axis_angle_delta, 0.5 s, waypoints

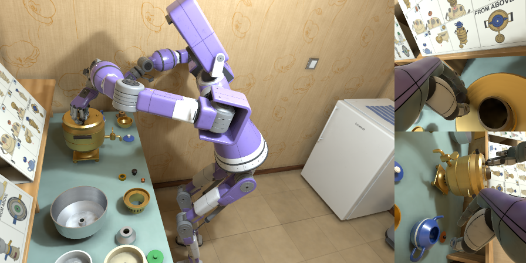R 511 -309 202, 63 -17 -76, 25 97 0, 14, tips 15 26 124, 15 67 125, 6 44 75, -10 41 66. L 590 19 245, 0 1 -100, -51 -86 0, 17, tips 16 -30 124, 24 -62 125, 5 -62 125, -10 -40 60. Base. Camera 267 1000 909, -14 -82 -56, -99 6 16

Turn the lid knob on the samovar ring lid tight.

right position: 0.0 0.0 0.0; thumb: 0.1 0.0 0.0; index: 0.1 0.0 0.0; middle: -0.1 0.0 0.0; ring: 0.0 0.0 0.0
left position: -0.1 0.0 0.0; rotation: -0.01 0.01 -1.00 57.9; gripper: 0.2; thumb: 0.2 -1.8 -0.6; index: -0.1 0.8 -0.3; middle: 0.0 0.9 -0.4; ring: 0.0 -0.2 -0.5
base: 0.0 0.0 0.0
